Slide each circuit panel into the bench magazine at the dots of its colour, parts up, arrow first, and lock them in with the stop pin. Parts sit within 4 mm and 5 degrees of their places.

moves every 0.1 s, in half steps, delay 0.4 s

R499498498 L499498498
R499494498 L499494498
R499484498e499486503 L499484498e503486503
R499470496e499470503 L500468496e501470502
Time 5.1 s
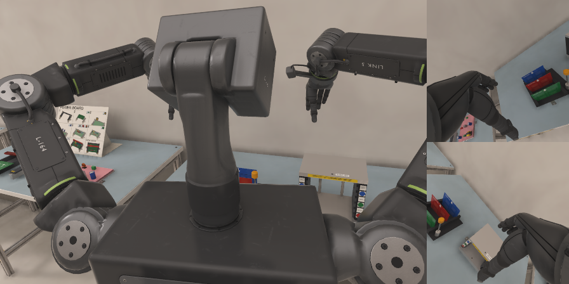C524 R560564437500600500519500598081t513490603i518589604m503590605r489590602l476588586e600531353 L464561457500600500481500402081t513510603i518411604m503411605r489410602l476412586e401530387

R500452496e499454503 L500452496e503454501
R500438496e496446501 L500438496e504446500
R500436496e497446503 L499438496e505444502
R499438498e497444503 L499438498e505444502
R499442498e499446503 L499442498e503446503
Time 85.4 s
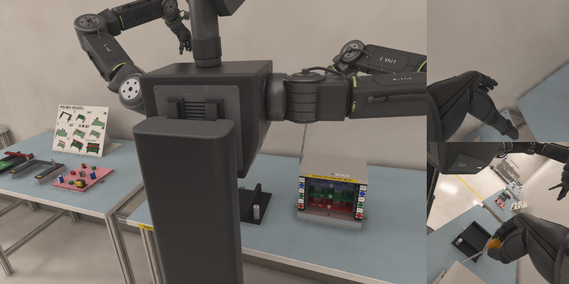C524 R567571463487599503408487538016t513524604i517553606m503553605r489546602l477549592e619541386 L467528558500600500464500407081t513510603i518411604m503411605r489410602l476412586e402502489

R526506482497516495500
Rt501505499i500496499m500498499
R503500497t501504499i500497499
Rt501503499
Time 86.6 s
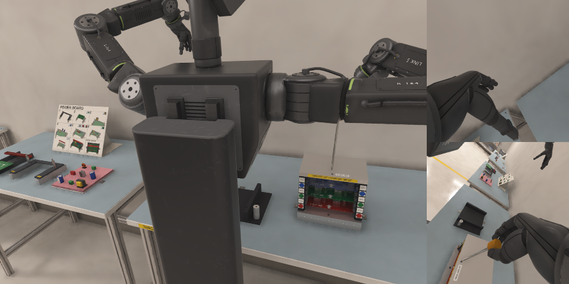C524 R585573454496600501425496566016t512524605i518553605m503553605r489546602l477549592e612540367 L467528558500600500464500407081t513510603i518411604m503411605r489410602l476412586e402502489

hold
Rt501505499i499496499
R500502497
R500506497
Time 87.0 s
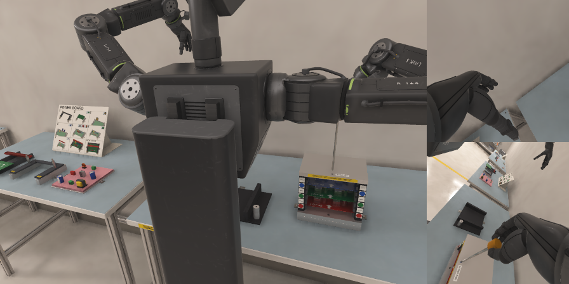C524 R585573454496600501425497566016t512525604i518553606m503553605r489546602l477549592e612540367 L467528558500600500464500407081t513510603i518411604m503411605r489410602l476412586e402502489

R500510497m500498500e503508500
R497512497
R497514497
R497516497
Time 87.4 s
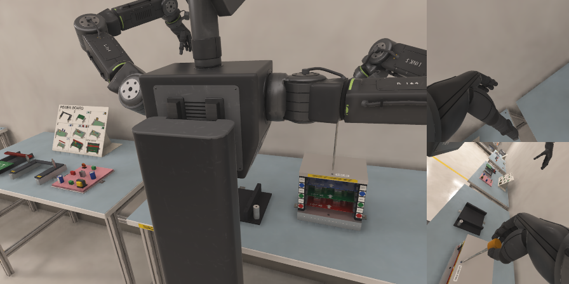C524 R585573454496600501425496566016t512524605i518553606m503553605r489546602l477549592e612540367 L467528558500600500464500407081t513510603i518411604m503411605r489410602l476412586e402502489

R498518499
R500516497
R500512497
R500508497
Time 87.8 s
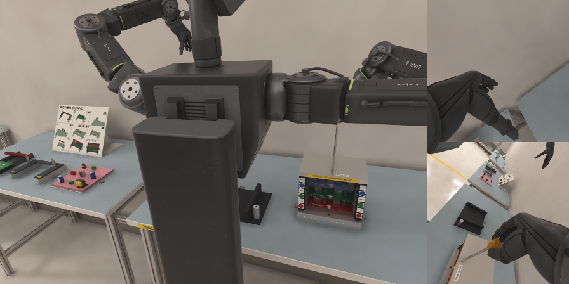C524 R585576454496600501425496566016t512524605i518553606m503553606r489546602l477549592e612541367 L467528558500600500464500407081t513510603i518411604m503411605r489410602l476412586e402502489

Rt500506499
Rt500507498m501498499
hold
hold
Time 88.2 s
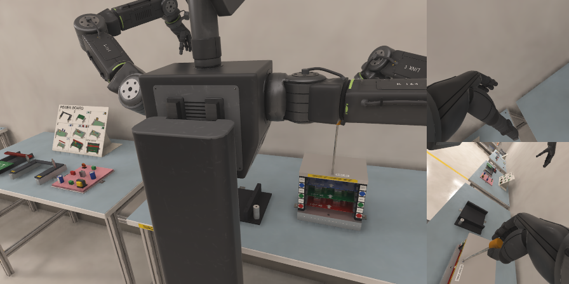C524 R585578454496600501425496566016t513524605i518552606m503553606r489546602l477549592e612541367 L467528558500600500464500407081t513510603i518411604m503411605r489410602l476412586e402502489

R498498499i500496499
R498492499
R498490499
R498488499
R497490497
hold
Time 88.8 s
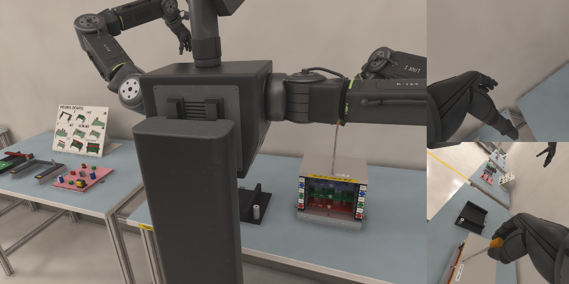C524 R585578454496600501425496566016t513525604i518552606m504553605r489546602l477549592e612541366 L467528558500600500464500407081t513510603i518411604m503411605r489410602l476412586e402502490

hold
hold
hold
R500500497501500498500
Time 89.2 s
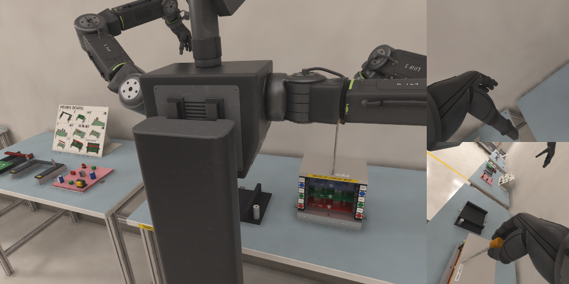C524 R585577454496600501425496566016t513525604i518552606m504554606r489546602l477549592e612541367 L467528558500600500464500407081t513510603i518411604m503411605r489410602l476412586e402502489

hold
R497502497504500498500
hold
hold
hold
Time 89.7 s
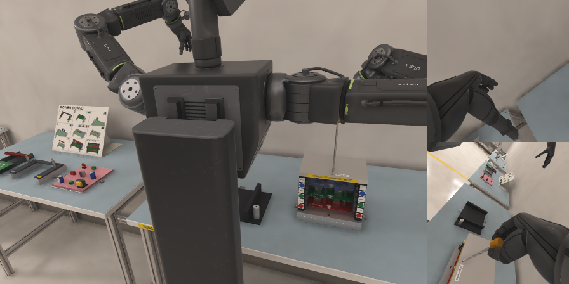C524 R585577454497600501425497566016t513525604i518552606m504554606r489546602l477549592e612541367 L467528558500600500464500407081t513510603i518411604m503411605r489410602l476412586e402502489

hold
R497500497
R497502497
R497506497
R496510499
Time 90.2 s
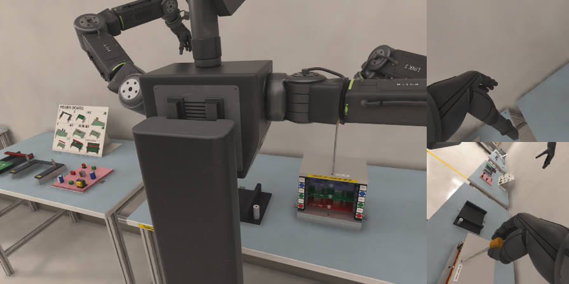C524 R585577454497600503425496566016t513525604i518552606m504554606r489546602l477549592e611541366 L467528558500600500464500407081t513510603i518411604m503411605r489410602l476412586e402502489

R496512499
R496514499
R497512497
hold
R500504497
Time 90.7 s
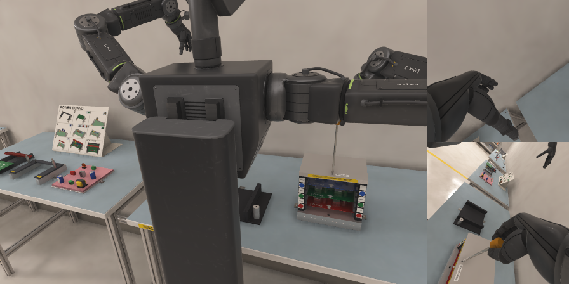C524 R584578454497600503425496566016t513525604i518552606m504554606r489546602l477549592e611541366 L467528558500600500464500407081t513510603i518411604m503411605r489410602l476412586e402502489

hold
R498500499
hold
hold
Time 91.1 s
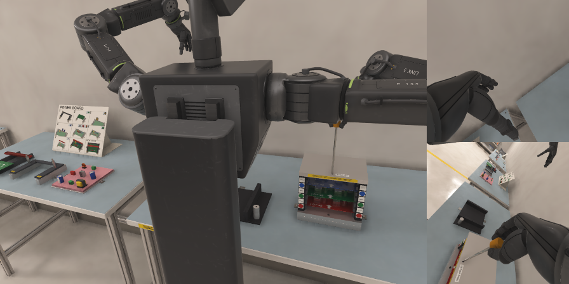C524 R584580454497600503425496566016t513525604i518552606m504554606r489546602l477549592e611541366 L467528558500600500464500407081t513510603i518411604m503411605r489410602l476412586e402502489

R498504499
R500514497
R500532497
R500552497
R497574497
R498590499
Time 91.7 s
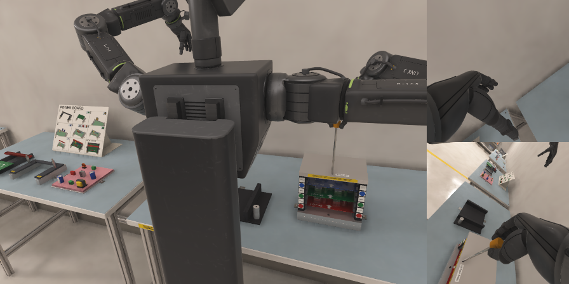C524 R584581454497600503425496566016t513525604i518552606m504554606r489546602l477549592e611541366 L467528558500600500464500407081t513510603i518411604m503411605r489410602l476412586e402502489

R498600499
R500604497
R498600496
R498590496
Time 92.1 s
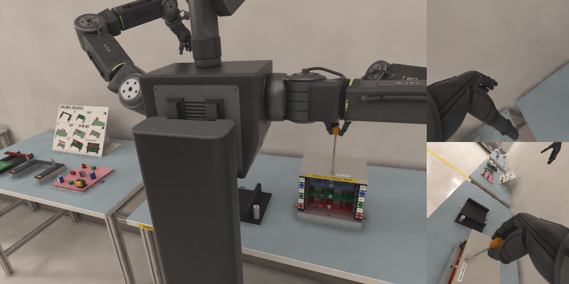C524 R584588454497600503425496566016t513525604i518552606m504554606r489546602l477549592e611541366 L467528558500600500464500407081t513510603i518411604m503411605r489410602l476412586e402502489

R498572496
R500554497
R500538497
R498526499
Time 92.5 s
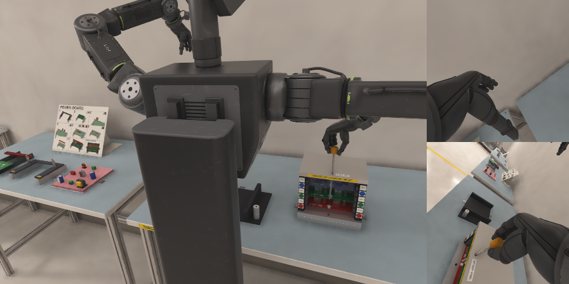C524 R584605454497600503425496566016t513525604i518552606m504554606r489546602l477549592e613541369 L467528558500600500464500407081t513510603i518411604m503411605r489410602l476412586e402502489

R497516497
R498510499
hold
hold
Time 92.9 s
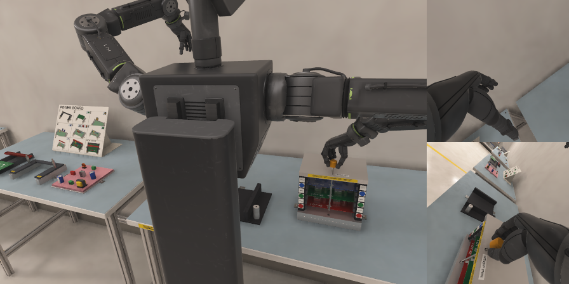C524 R585616454497600503425496566016t513525604i518552606m504554606r489546602l477549592e614543372 L467528558500600500464500407081t513510603i518411604m503411605r489410602l476412586e402502489

hold
hold
R498502499
R498504499
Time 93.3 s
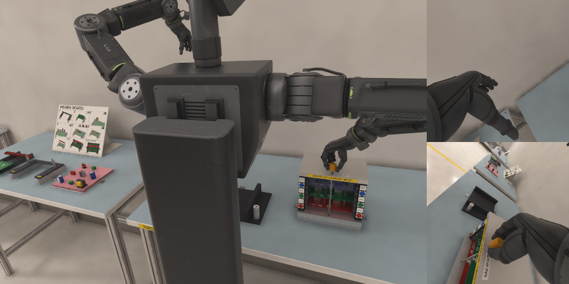C524 R584618454497600503425496566016t513525604i518552606m504554606r489546602l477549592e615543373 L467528558500600500464500407081t513510603i518411604m503411605r489410602l476412586e402502489

R497510497
R497514497
R497514497
R498510499
R500506497
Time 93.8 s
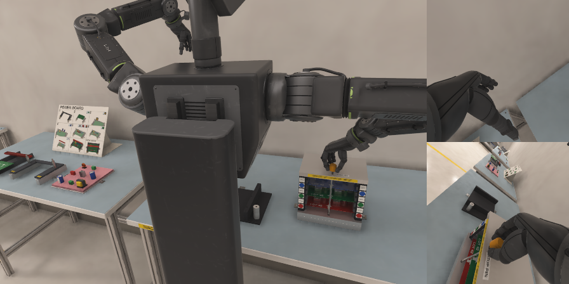C524 R584619454497600503425496566016t513525604i518552606m504554606r489546602l477549592e615543374 L467528558500600500464500407081t513510603i518411604m503411605r489410602l476412586e402502489

hold
hold
hold
Rt500503499i500498499m500498499
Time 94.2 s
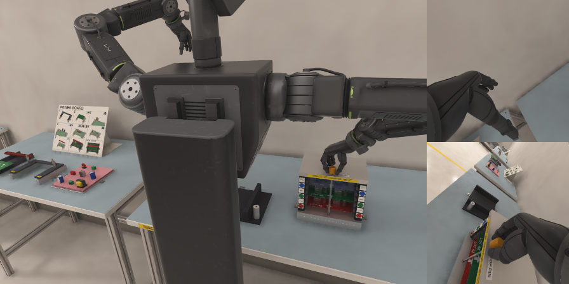C524 R584621454497600503425496566016t513525604i518552606m504554606r489546602l477549592e615544375 L467528558500600500464500407081t513510603i518411604m503411605r489410602l476412586e402502489

Rt501500500i500499500m500499500
Rt500499500i500501500m500501500r500501500l500501500
Rt500498500i500502500m500502500r500502500l500502500
Rt500498500i500503500m500503500r500503500l500503500
Rt500497500i500503500m500503500r500504500l500504500
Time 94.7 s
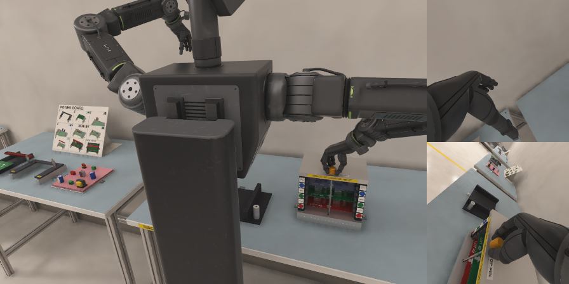C524 R584621454497600503425496566016t512525604i518552606m504554606r489546602l477549592e615544375 L467528558500600500464500407081t513510603i518411604m503411605r489410602l476412586e402502489

Rt500491500i500509500m500507500r500512500l500509500
Rt500490500i500507500l500509500
Rt500490500l500509500
Rt500493500r500506500l500507500
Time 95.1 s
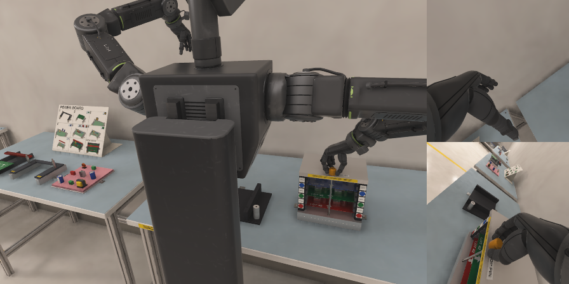C524 R584621454497600503425496566019t513523604i518554606m504556606r489548602l477550592e615544375 L467528558500600500464500407081t513510603i518411604m503411605r489410602l476412586e402502489

hold
hold
R498494499t501500500
R498486499t500501500
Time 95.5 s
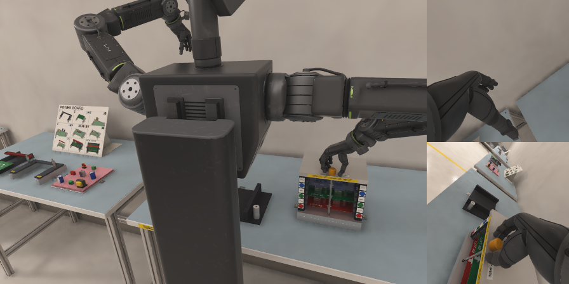C524 R584621454497600503425496566035t512514604i518562606m503562606r489559602l477560592e615544375 L467528558500600500464500407081t513510603i518411604m503411605r489410602l476412586e402502489

R500466497t500503500
R502446494t500504500
R513426485t500504500e484488457
R526414472e475488442
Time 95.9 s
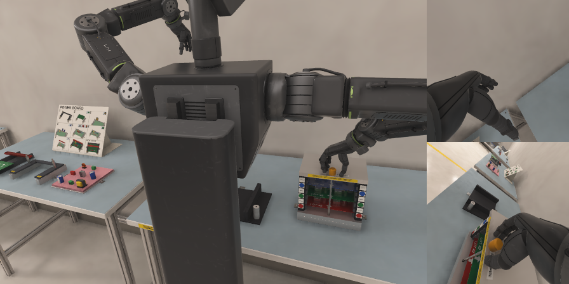C524 R584621454497600503425496566039t513511604i518562606m503563606r489563602l477564592e615544375 L467528558500600500464500407081t513510603i518411604m503411605r489410602l476412586e402502489

R539408460e466490432
R550406450
R550418450
R541436461
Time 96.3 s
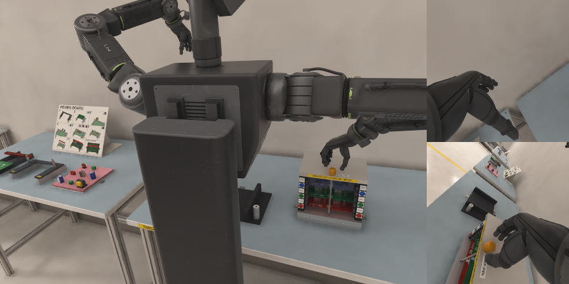C524 R585614453497600503425496566036t513514604i518562606m503563606r489563602l477564592e614542371 L467528558500600500464500407081t513510603i518411604m503411605r489410602l476412586e402502489

R528458474
hold
hold
hold
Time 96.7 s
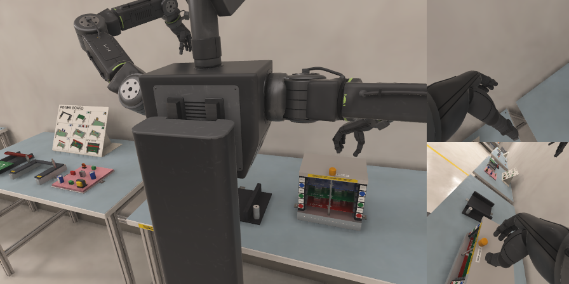C524 R593599446497600503425496566034t513516604i518562606m503563606r489563602l477564592e608540360 L467528558500600500464500407081t513510603i518411604m503411605r489410602l476412586e402502489

hold
hold
hold
hold
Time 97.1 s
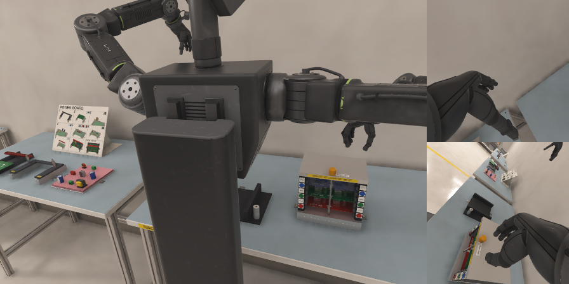C524 R596594443497600503425496566034t513516604i518562606m503563606r489563602l477564592e606540357 L467528558500600500464500407081t513510603i518411604m503411605r489410602l476412586e402502490

hold
hold
hold
hold
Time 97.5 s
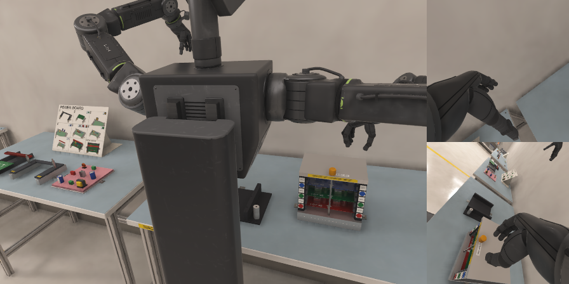C524 R596594443497600503425496566034t513516604i518562606m503563606r489563602l477564592e606540357 L467528558500600500464500407081t513510603i518411604m503411605r489410602l476412586e402502490

hold
hold
hold
hold
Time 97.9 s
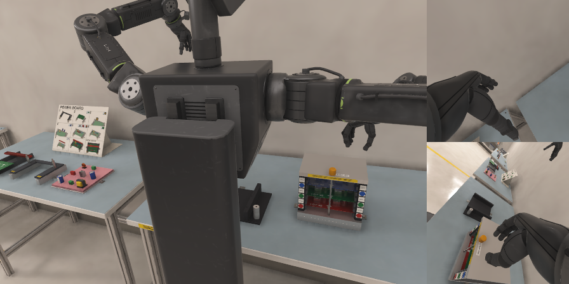C524 R596594443497600503425496566034t513516604i518562606m503563606r489563602l477564592e606540357 L467528558500600500464500407081t513510603i518411604m503411605r489410602l476412586e402502490

done
